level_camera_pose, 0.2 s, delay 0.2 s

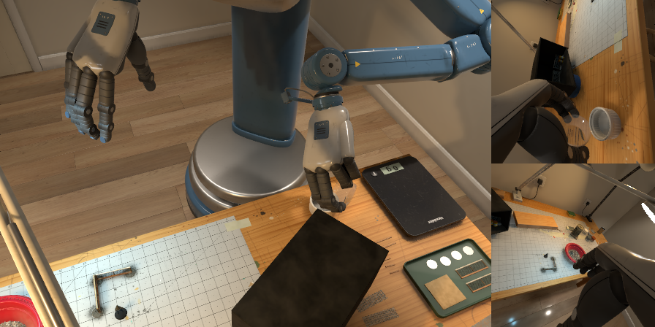R -229 517 629, 0 100 0, -40 0 -91, 136, tips 21 -15 175, 30 148 177, 6 149 178, -18 150 173, -40 147 146. L 221 731 591, 47 86 -21, 40 1 92, 60, tips 22 -25 177, 34 -106 178, 9 -106 178, -15 -59 82, -31 -59 75. Camera 814, 1 73 68, 100 -1 0
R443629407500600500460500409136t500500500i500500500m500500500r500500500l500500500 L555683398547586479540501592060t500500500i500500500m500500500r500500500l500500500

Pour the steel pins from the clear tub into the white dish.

L553685399565571471540500592045t500494499i500503500m500503499
